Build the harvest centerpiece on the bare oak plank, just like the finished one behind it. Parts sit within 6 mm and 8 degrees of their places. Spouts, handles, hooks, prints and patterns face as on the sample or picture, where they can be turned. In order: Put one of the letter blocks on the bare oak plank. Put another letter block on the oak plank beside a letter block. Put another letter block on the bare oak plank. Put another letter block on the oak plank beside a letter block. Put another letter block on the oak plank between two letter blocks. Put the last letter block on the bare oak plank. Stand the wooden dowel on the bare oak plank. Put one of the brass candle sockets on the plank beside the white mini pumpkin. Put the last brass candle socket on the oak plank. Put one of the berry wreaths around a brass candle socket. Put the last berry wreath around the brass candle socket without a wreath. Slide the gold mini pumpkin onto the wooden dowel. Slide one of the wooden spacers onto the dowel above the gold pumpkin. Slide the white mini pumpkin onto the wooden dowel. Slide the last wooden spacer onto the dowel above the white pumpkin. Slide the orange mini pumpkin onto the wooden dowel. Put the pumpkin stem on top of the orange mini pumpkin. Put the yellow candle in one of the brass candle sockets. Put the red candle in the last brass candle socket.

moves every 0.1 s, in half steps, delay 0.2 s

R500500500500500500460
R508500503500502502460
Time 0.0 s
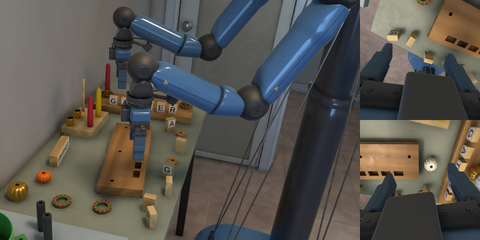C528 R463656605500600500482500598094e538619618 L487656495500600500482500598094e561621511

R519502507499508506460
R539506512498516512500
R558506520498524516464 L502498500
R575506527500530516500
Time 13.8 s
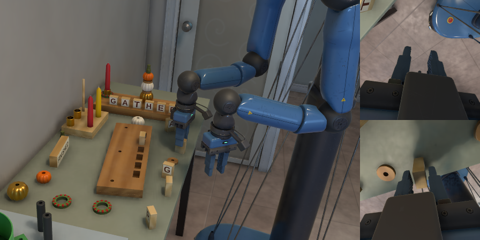C528 R521696575500600500537500593024e584632625 L545683514500600500588500548032e625630522

hold
R500500500502500500494
hold
hold
R500486500
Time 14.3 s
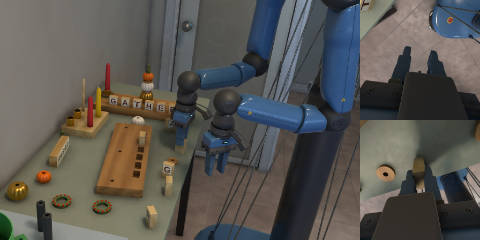C528 R521696575500600500537500593019e584632625 L545683514500600500588500548032e625630522

R496472497500504500500
R483470490498520500500
R468472481498538500500
R453476473500552498500
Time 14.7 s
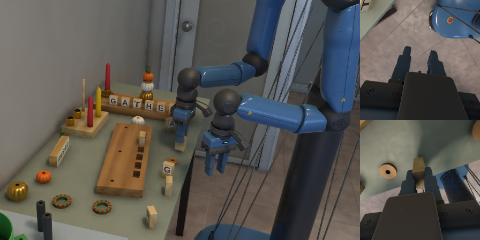C528 R521692575500600500540500591019e583632625 L545683514500600500588500548032e625630522

R442478468500564498500
R440476465498568498500
R440478465498568498500
R440478467500568500500
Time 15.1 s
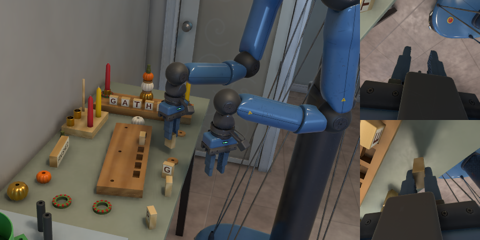C528 R510687569501600499575499566019e574631618 L545683514500600500588500548032e625630522

R444478470500566500500
R447484476500558502500
R452492483500548502500
R465496491502532502500
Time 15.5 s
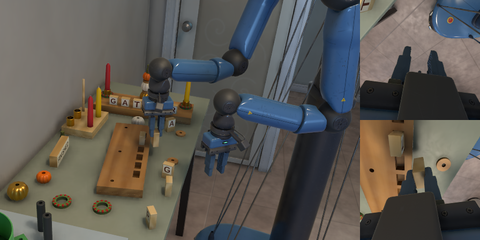C528 R497682562502600498598499521019e562628610 L545683514500600500588500548032e625630522

R478498497502518502500
R490498501502508500500
hold
hold
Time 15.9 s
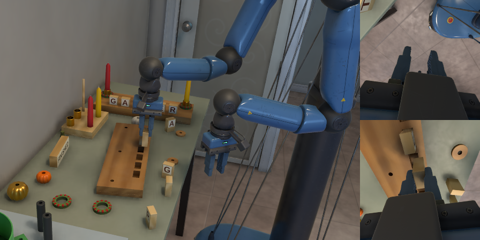C528 R490682560500600499600500499019e556625606 L545683514500600500588500548032e625630522

hold
hold
R492508501
R484516502
R486522500
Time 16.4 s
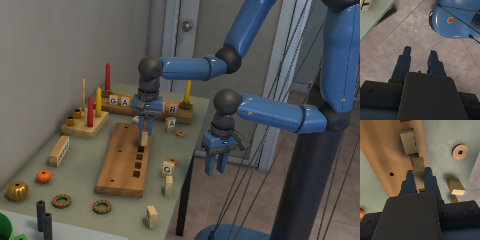C528 R489681560500600500600500499019e555625605 L545683514500600500588500548032e625630522

R494522499
R498520500
R500516500
R502514500
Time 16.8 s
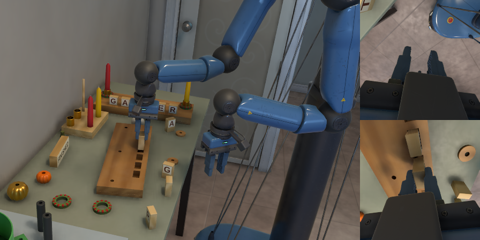C528 R487686560501600500600499499019e553624605 L545683514500600500588500548032e625630522

R502512500
hold
hold
hold
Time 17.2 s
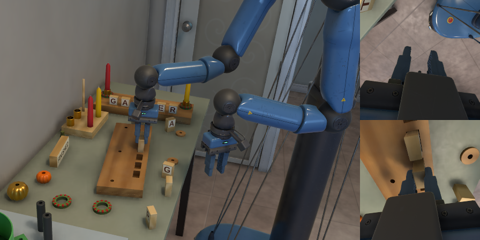C528 R487689560500600500600500499019e553624605 L545683514500600500588500548032e625630522

R500506500
R500512500
R500512500
R500510500500500500514
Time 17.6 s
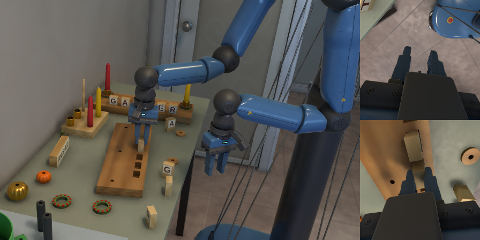C528 R487690560500600500600500499019e553624605 L545683514500600500588500548032e625630522

R500506500
hold
hold
hold
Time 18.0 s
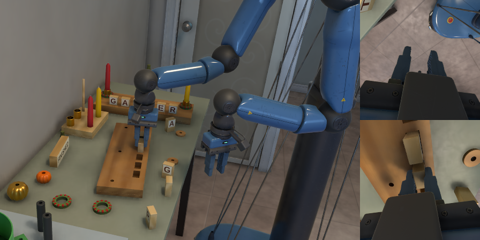C528 R487692560500600500600500499019e553624604 L545683514500600500588500548032e625630522

hold
hold
hold
R500484500
R502468500500502502507
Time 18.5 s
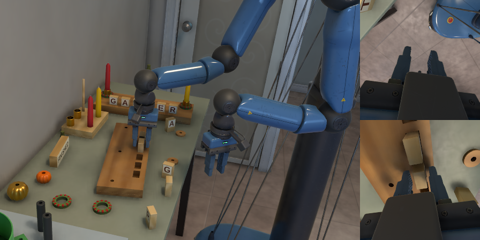C528 R487692560500600500600500499033e553624604 L545683514500600500588500548032e625630522

R505456509500506502500
R509454521500510500500
R520468547500524500500
R532486573500538500500
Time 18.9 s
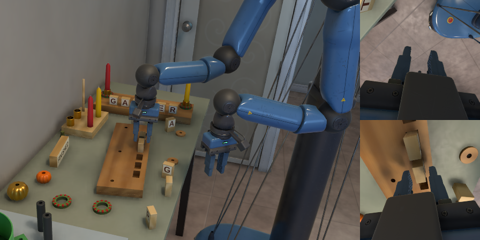C528 R487686561499600499600501497033e554625605 L545683514500600500588500548032e625630522

R540494588500546500500
R543492593500548498500
R543494595500550498500
R543496595502550500500
